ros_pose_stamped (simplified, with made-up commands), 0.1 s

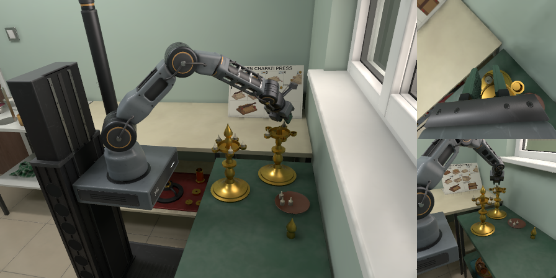R 608 334 248, 34 55 -76, 85 -53 -1, 26. Base. Camera 579 -804 757, -22 85 -47, 97 22 -6
pose: {position: {x: 0.6075, y: 0.3344, z: 0.2485}, orientation: {x: -0.822, y: -0.452, z: -0.302, w: 0.170}}
gripper: {position: 0.0256}
base: {forward: 0.0000, left: 0.0000, turn_left: 0.000}

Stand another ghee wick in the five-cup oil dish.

pose: {position: {x: 0.6027, y: 0.3144, z: 0.2653}, orientation: {x: -0.832, y: -0.430, z: -0.310, w: 0.162}}
